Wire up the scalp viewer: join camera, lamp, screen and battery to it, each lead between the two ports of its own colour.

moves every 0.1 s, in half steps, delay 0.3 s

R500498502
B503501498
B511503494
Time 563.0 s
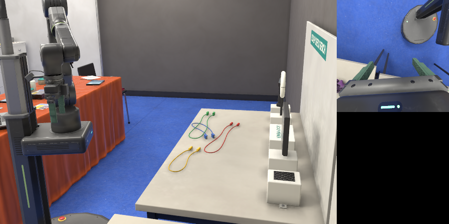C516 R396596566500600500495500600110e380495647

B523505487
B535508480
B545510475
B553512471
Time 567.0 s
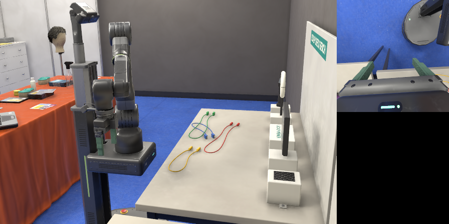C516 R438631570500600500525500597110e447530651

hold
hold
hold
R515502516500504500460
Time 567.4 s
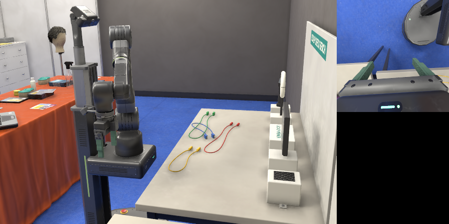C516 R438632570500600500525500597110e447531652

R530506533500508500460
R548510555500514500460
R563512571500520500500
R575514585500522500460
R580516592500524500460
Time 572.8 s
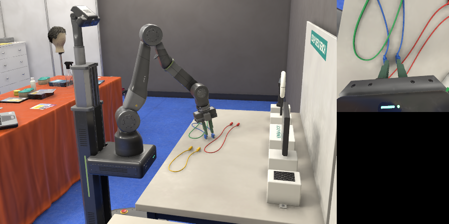C516 R549661690520598505595479523021e478533690

R481508495492500538500
R483510497492500538500
R487510496492500536500
R487512496492504534500
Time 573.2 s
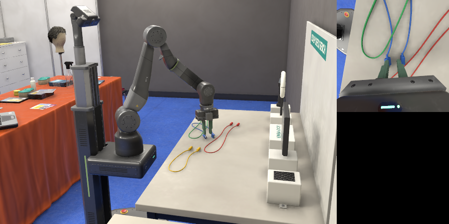C516 R545662689496600499597504524022e485535692

R489512496494508527500
R487510496497514519500
R483504495497516509500
R481500493497514494500
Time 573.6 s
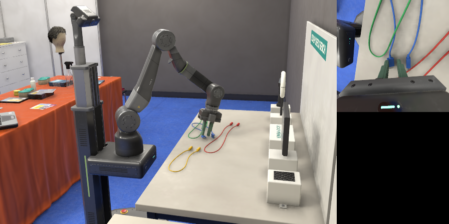C516 R543664689472596494594528520022e496541694

R483498495495508485500
R487500496488502480500
R496504499485498480496
R498504500487496482500
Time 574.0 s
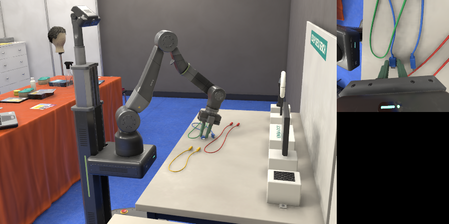C516 R540665688473596494596527510022e494540693

R500504500491498485500
R500502500496500490500
hold
hold
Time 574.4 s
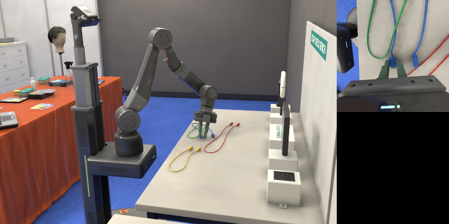C516 R539665688486598485598516510020e488537695

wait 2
R498504498501500492500
R498506498501500484500
R498508498501500482500
R500508500501500484490
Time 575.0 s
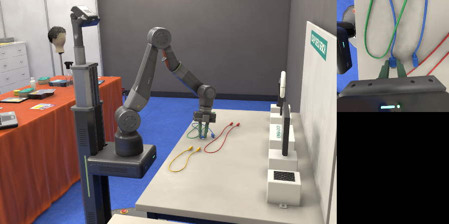C516 R539665688488598485599514510020e487537695

R500508500500500490490
R500506500501500496490
hold
R498502500
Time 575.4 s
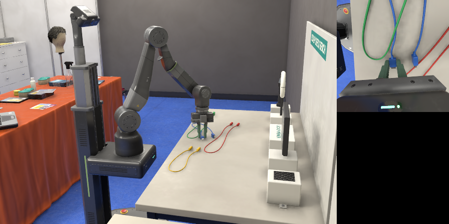C516 R539666688501599486600501510020e483535694

R498484500
R500460498
R509430490500494500500
R521416478500484500500
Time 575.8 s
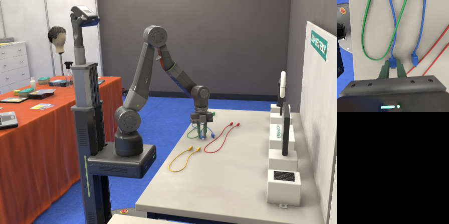C516 R539665688501599486600500510019e482534694

R547432452500468500500
R573460427500452500500
R591486412498444500500
R594496407498440500500
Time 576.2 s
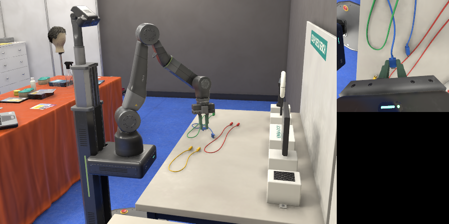C516 R545650683504599487598499522019e474531689

R596500407498438498500
R596500407500436498500
R594500407500436498500
R592500407498438498500
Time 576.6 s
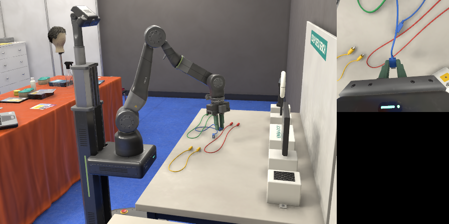C516 R567648661509599490576500566019e487536683

R593502411498440498500
R588508418500446500500
R573528441500462500500
R555542466500482498500
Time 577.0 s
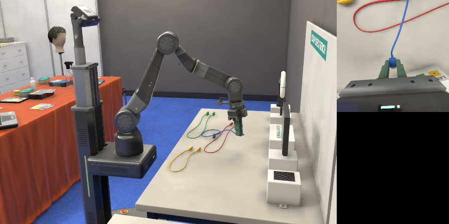C516 R588649642512599495540500592019e502544674

R538536483498494498500
R527518491
R518506497
R510500498
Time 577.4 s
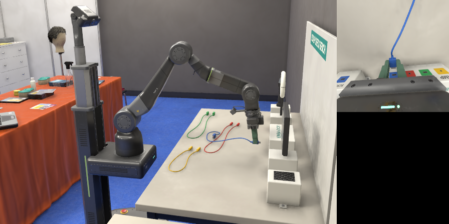C516 R598656635513599496528500596019e515554668

hold
R500498500
hold
hold
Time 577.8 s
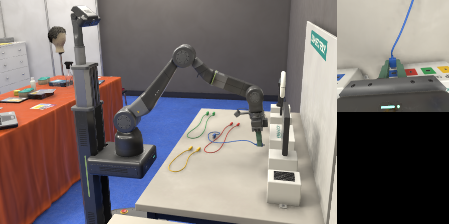C516 R601657635513599496527500596019e517556668

hold
hold
R496498501
hold
hold
R498498500
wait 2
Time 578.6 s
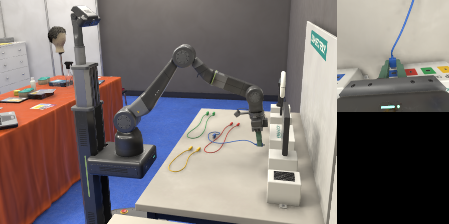C516 R601657635513599496527500596019e517556668

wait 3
R506498497
R513498492502498498500
R513498492
R512496496
R510498498
R512500498
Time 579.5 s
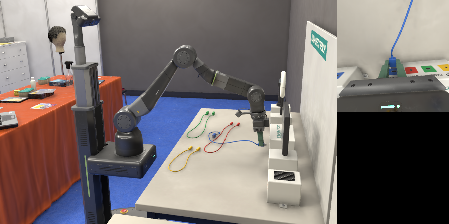C516 R603656633514599497527499596019e518557667

R513498496
R512498496
R513498496
R515498493
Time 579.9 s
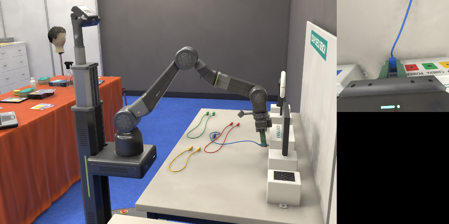C516 R606656633514599497527499596019e520559667

R519498493
R519498493
hold
hold
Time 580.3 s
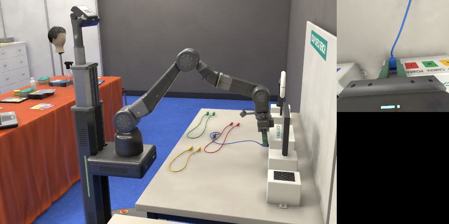C516 R608656633512599497527499596019e522561666

R509498494
R504498497
R502498498
R500498498
R500498498
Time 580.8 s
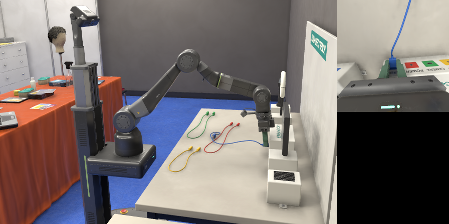C516 R608656633512599498527499596019e522561666

hold
R500498498
hold
R498498500500500500500
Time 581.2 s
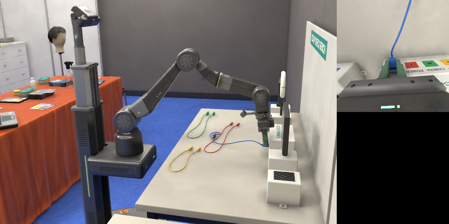C516 R608656633514599497527499596019e521561666

hold
hold
hold
R498498500500500500514
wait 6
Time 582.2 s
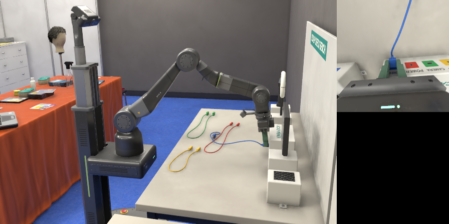C516 R607656633513599497527499596033e521560666

hold
hold
hold
R500498500
R500498500498500498500
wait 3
R494480501500502500500
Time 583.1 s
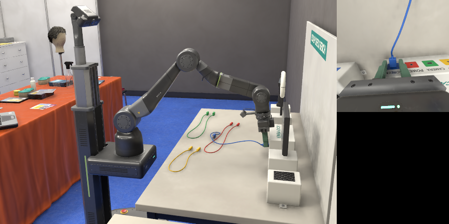C516 R608656633514599496526500596033e521560667

R487460506500506500493
R467460530502526502500
R443476558503550504500
R426492581503570506500
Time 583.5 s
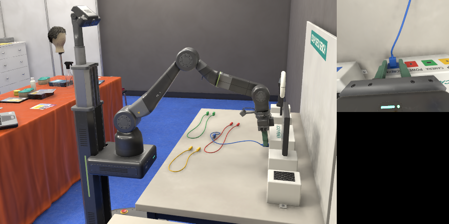C516 R607652633514599496528500596033e519558667

R418502593503578506500
R417510595505582505500
R417510595507584505500
R417510595507584505500
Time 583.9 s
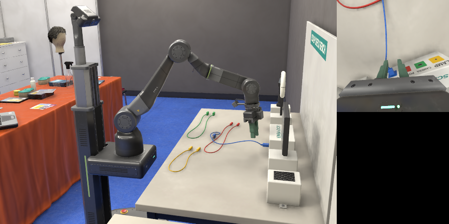C516 R592650648508599493568500573026e509549676

R417508595509582503500
R417508597508582501500
R419508595508582501500
R429508583506574501500
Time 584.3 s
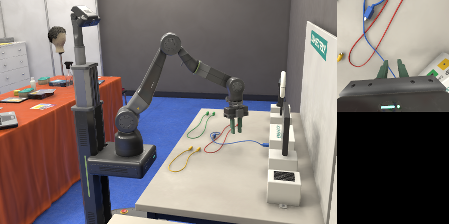C516 R575652669502600494598499521026e498541684

R440506567506560501500
R459504547506542499500
R474502529504526499500
R486500514502514500500
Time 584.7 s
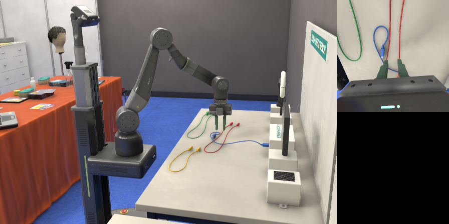C516 R559654686500600498595500468026e488537690

R493500509500508500500
R497500505
hold
hold
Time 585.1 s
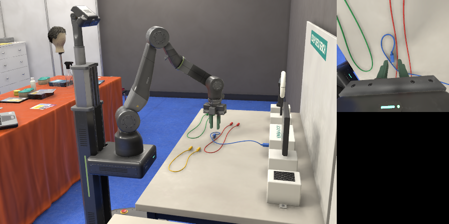C516 R556655691500600500590500455026e486536691

R498498498
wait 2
R497500496
hold
R498498498
hold
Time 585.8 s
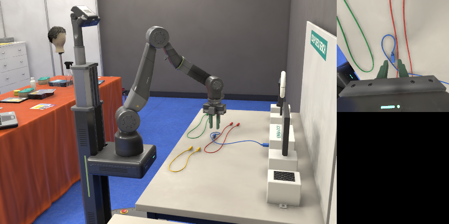C516 R556655691500600500589500455026e486536691

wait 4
R504512513500498500493
R510528525502494500500
R510540521
R503542508500498500500
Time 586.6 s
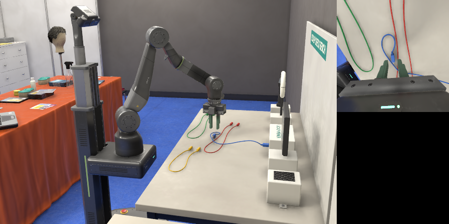C516 R556656692500600500590500456026e486536692

R495534495
R489522486
R491508485
R494502489
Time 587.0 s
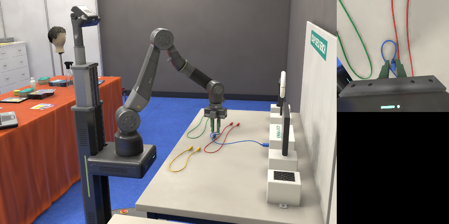C516 R557663694500600500591500458019e493539694

hold
R497500496
R498500498500500500481
hold
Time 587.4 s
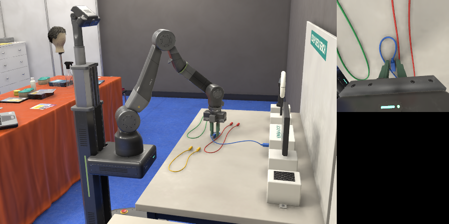C516 R556666692500600500591500458019e493539693

R498498500
hold
hold
hold
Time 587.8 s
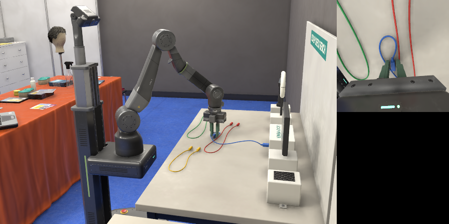C516 R556666692500600500591500458011e493539693

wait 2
R512488500
R526476498
R540472485
R546470470
R537464441500498500500
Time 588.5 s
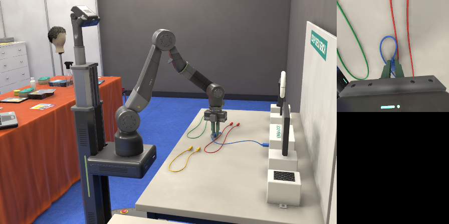C516 R560663692500600500591500458011e493539693

R522460411500496498500
R504470390500490498500
R490484380500480500500
R484498379500474500500
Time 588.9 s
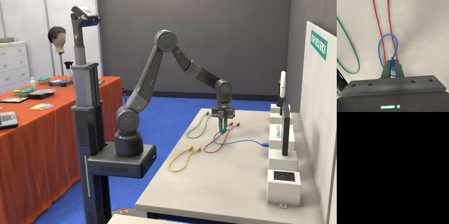C516 R567656680500600500591500459011e495540688

R480506380498472500500
R478510380498470500500
R477510378498468500500
R478512380498468498500
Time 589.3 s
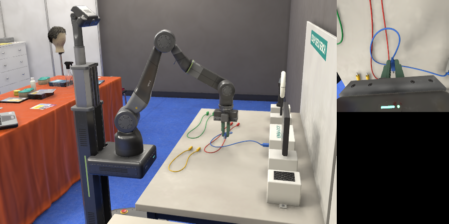C516 R565655654500600501597500475011e495540677

R479514386498472498500
R485524409500480500500
R491532435500486500500
R496532462
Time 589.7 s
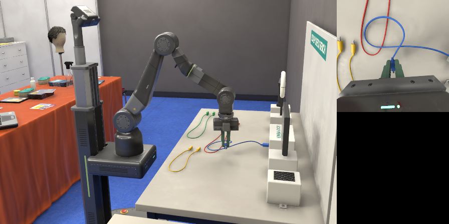C516 R560658629500600500600500497011e497542665

R499522480
R499514492498500500500
R500508498
R498504500
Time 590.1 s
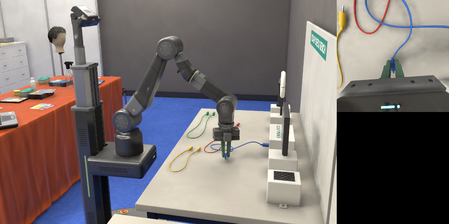C516 R560665618500600501600500504011e501546659

hold
hold
hold
hold
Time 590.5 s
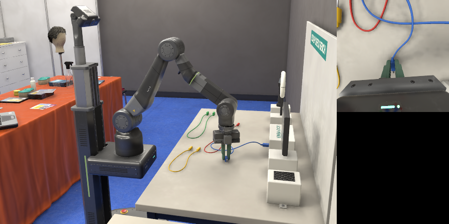C516 R559666618500600500600500504011e502547659

R500498502
R501498504
hold
hold
hold
R498498500500500500515
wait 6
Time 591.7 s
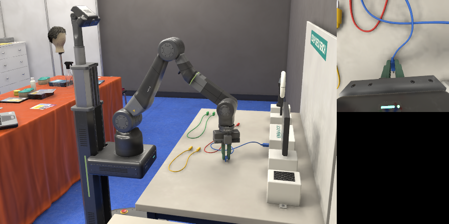C516 R560666618500600500600500504011e502547659

hold
hold
hold
hold
hold
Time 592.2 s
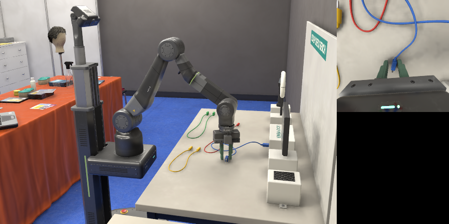C516 R560666618500600500600500504026e502547659

R498482502
R498460502
R500436500500508500500
R500430498500520500496
R502456498500530500500
R502492498500536500500
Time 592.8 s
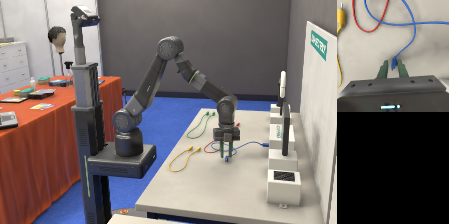C516 R560660619500600500600500503026e498544660

R502510498500530500500
R500510498500520500500
R498506498500512500500
R500504500500506500500
